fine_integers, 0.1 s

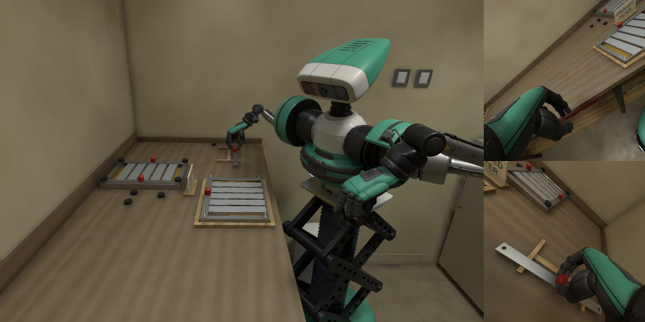R 117 -575 48, 1 -1 -100, 87 -49 1, 14, tips 15 31 124, 23 59 125, 6 60 125, -10 43 56, -22 42 51. L 327 310 194, -1 0 -100, -88 48 1, 16, tips 15 -31 125, 23 -61 126, 7 -62 126, -10 -40 66, -21 -39 59. Base. Camera 855 682 573, -49 -79 -38, -86 52 3
11696,-57461,4830,26985,15829,-8,1375,1483,3069,12432,2339,5855,12516,632,6032,12516,-989,4263,5576,-2186,4174,5101,32677,31035,19446,16017,-26922,-74,1558,1548,-3119,12483,2328,-6150,12572,670,-6203,12564,-998,-4007,6585,-2149,-3923,5912,0,0,0

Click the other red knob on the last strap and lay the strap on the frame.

11700,-57643,4605,27014,15853,27,12,1665,4828,11910,2182,5037,12221,593,5225,12292,-999,4286,5553,-2149,4178,5113,32734,30959,19451,16017,-26920,-88,1565,1534,-3135,12499,2325,-6145,12573,667,-6198,12566,-1003,-3999,6586,-2123,-3923,5847,6,-13,1
